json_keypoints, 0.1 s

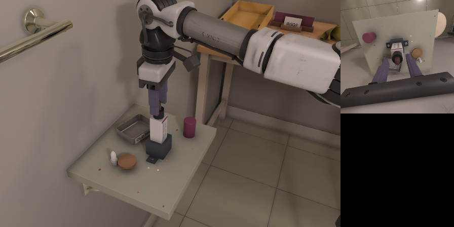R 704 -494 155, 0 1 -100, 79 61 0, 42. Camera 1015 13 571, -45 -66 -60, -83 55 2
{"arm": {"points": [704.6, -494.6, 275.1, 679.6, -512.7, 155.0, 728.8, -474.8, 155.1]}}

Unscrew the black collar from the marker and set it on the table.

{"arm": {"points": [704.3, -495.1, 257.4, 678.2, -511.8, 137.4, 729.8, -477.3, 137.5]}}
